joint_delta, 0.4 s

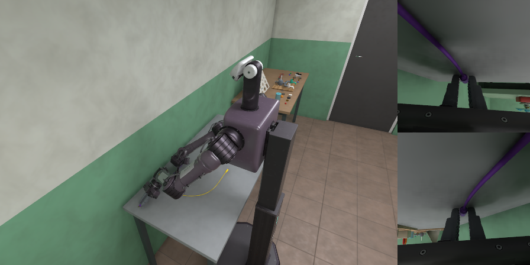R joints 45 -6 -75 30 -21 -87 -34, 564 -131 15, 27 -74 -61, 94 34 0, 13. L joints 39 25 -71 58 -22 -83 -38, 558 326 16, 26 75 -61, -94 33 0, 14. Torso joints 850. Base. Camera -237 846 1095, 47 -69 -56, -84 -54 -4

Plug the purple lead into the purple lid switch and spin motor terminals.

R499499498496502504500487 L500500501500499500500493 B500500500
